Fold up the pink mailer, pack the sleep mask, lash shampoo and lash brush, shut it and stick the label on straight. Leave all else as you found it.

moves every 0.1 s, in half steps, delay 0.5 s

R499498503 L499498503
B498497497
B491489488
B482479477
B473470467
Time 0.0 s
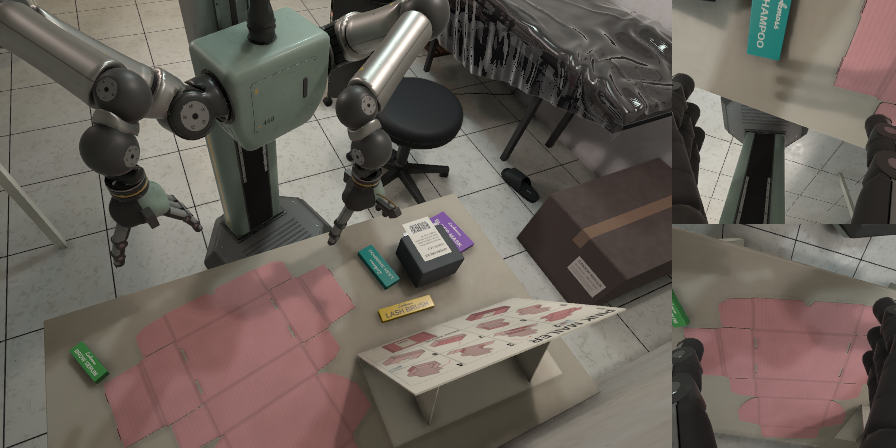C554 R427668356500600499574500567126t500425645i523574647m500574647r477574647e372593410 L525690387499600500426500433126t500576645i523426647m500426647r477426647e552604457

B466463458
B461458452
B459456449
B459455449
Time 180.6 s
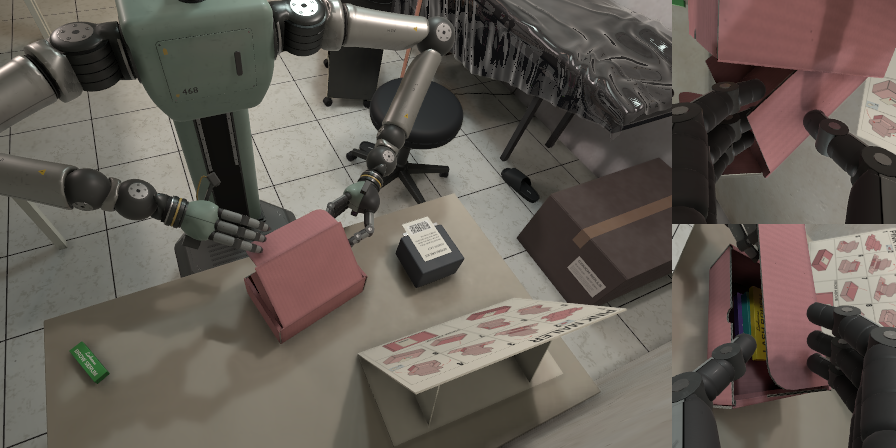C554 R471679366591542497534423446041t500467646i523526647m500526646r477526646e330635371 L521693379455518412589512457036t500527645i523474647m500473647r477465647e574639504

Rr500496500 L490474482536484502500r500503500
L489476481536484500500
Rr500494500 L490478478536484500500e503456423
Rr500493499 L489480476536484500500r500499500
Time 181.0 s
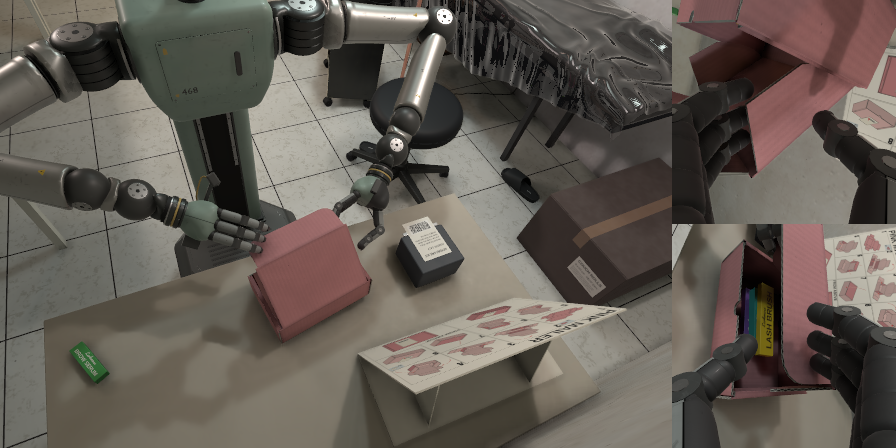C554 R471678365591542496533423446037t500471645i523526647m500526646r477529647e330635371 L522688375461539417592525469046t500532645i523469647m500468647r477467647e574635503

Rr500493499 L486480473535486498500r500498500
Rr500493499 L484482470535488498500r500497500
L483486461538490496500r500497500
L479490451539492493500t500502500i500499500m500499500r500495500
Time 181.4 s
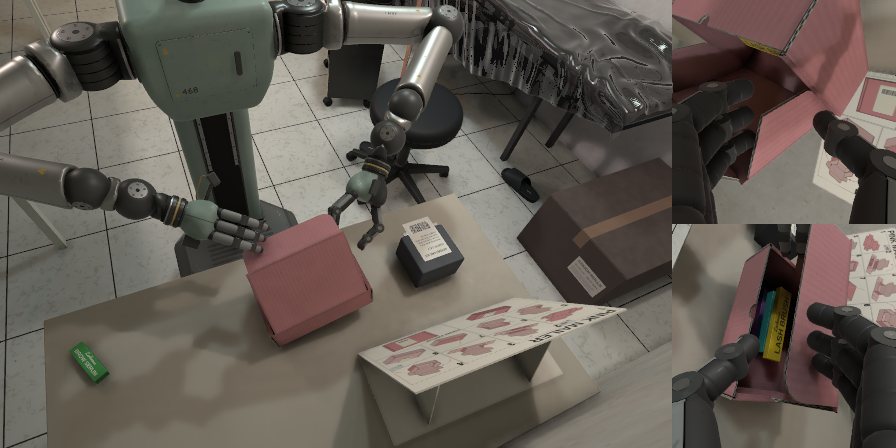C554 R471678365591542496533423446037t500472645i523526647m500526646r477529647e330635371 L520683371470560426594533488046t500533645i523469647m500469647r477471647e575628492

L464496430535498488500i500498500m500498500r500495500
L451506415531504486500r500495500
Rr500500499 L442512404529508485500e397460345
Rr500503500 L439514404524508486500t500502500i500498500m500498500r500499500e384472359
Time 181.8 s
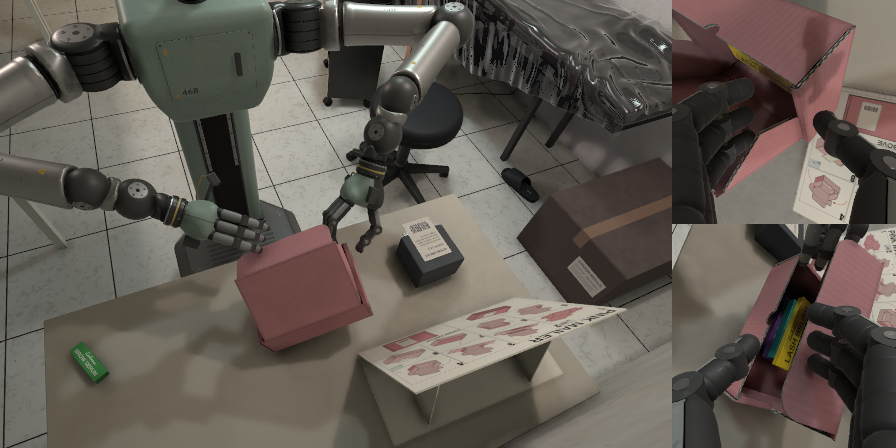C554 R471678365591542496534423446037t500472645i523526647m500526646r477525647e330635371 L518680365477578441594532505046t500533645i523469647m500469647r477469647e573617471

L441516407520508486500t500505500i500495500m500495500r500496500e371484372
Rr500503501 L445520412518508488500t500505500r500495500
L450524420515508490500
L460528431512506489500r500499500e360520424
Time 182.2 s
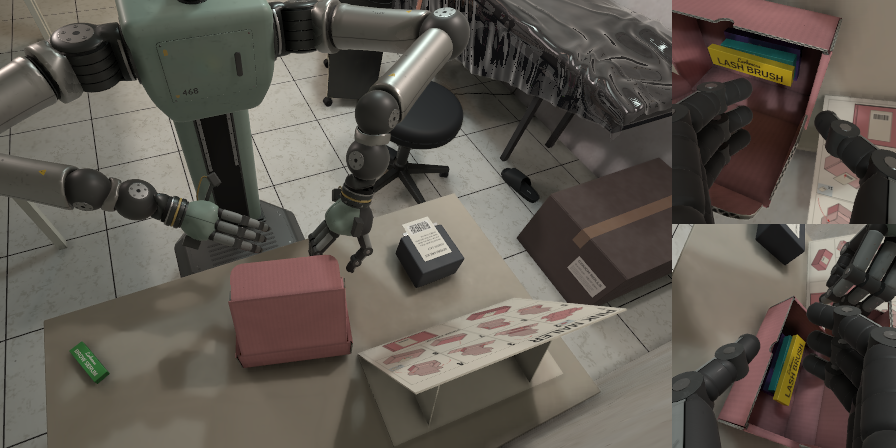C554 R471679365591542497534423445037t500472645i523526647m500526646r477522646e330635371 L508681344484592465597521511049t500534645i523467647m500467647r477464647e556607439

L472538442509504492500r500501500e372534440
L485566460502504496500t500501500r500502500
L498586482
L504576502
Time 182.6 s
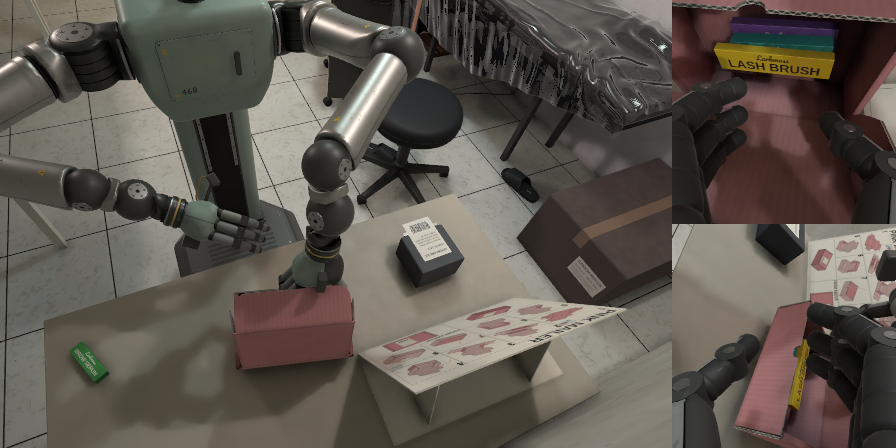C554 R470679365591542497534423445037t500472645i523526647m500526646r477525647e330634371 L497686328489597478599512507058t500538645i523463647m500463647r477460647e528606415

L500554517
L495526528
L495510528
L497502517
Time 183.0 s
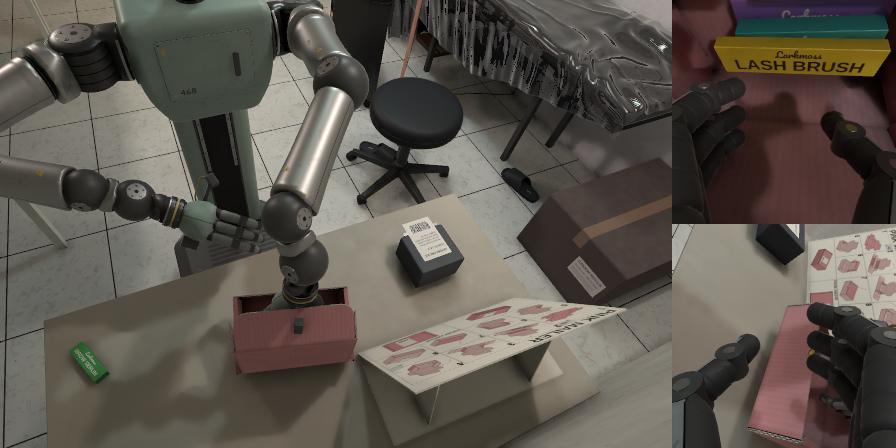C554 R470679365591542497534423445037t500472645i523526647m500526646r477525647e330635371 L493702318492598482600509505059t500539645i523463647m500462647r477461647e510615406

Li500499501
hold
hold
Li500499500
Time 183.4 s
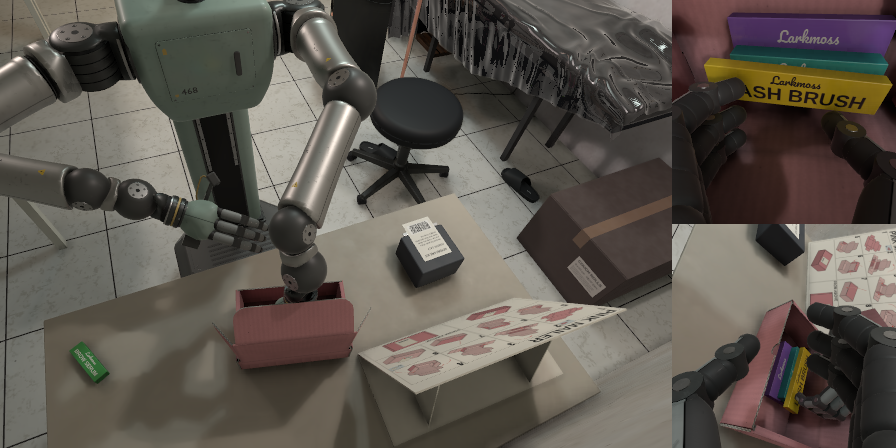C554 R471678365591542497534423446037t500472645i523526647m500526646r477525647e330635371 L492707323492598482599509505059t500539645i523462646m500462647r477462647e516618407

hold
hold
R468494493487492506500t500504500i500496500m500497500r500496500 L500484507
R437488482475486513500t500505500i500495500m500495500 L500470514t500498500i500502500m500502500r500502500
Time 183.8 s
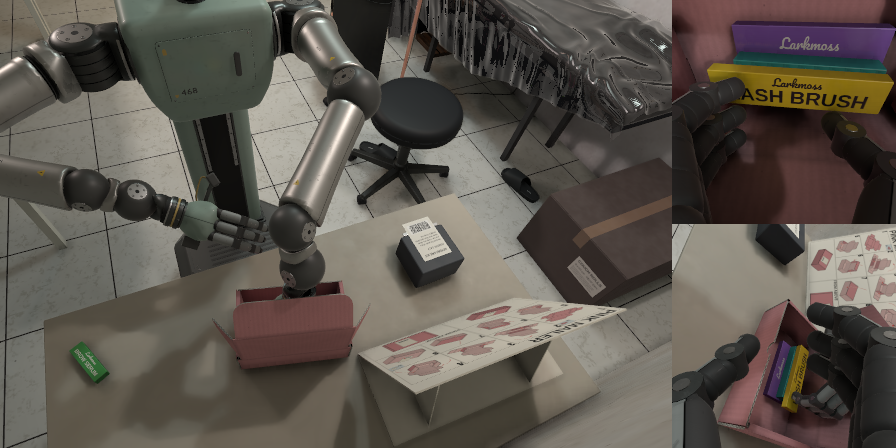C554 R471679365591542497534423445037t500472645i523526647m500526646r477525647e330635371 L492707323492598482599509505059t500539645i523462647m500462647r477462647e516618407

R426484480471482515500t500501500i500499500m500500501r500499500 L508460536t500495500i500505500m500505500r500505500
R436486481471482515500t500506498i500497499m500497499r500497499e464476532 L517464561t500491500i500509500m500509500r500508500
R454488478471482515500t500502500i500498500m500499500r500499500e479476519 L544474574497508502500t500489500i500511500m500511500r500511500e587472549
R468488478471482515500t500504499m500498499r500498499 L563484578495518506500t500488500i500512500m500512500r500512500e604478567
R477488477471482515500t500507498i500496499m500496499r500496499 L574486576492528510500t500495499i500503499m500503499r500503499e605484579
R481490479471482515500t500500501i500499500m500499500r500499500 L574484568491532511500t500485496i500508498m500508498r500507498e595496583
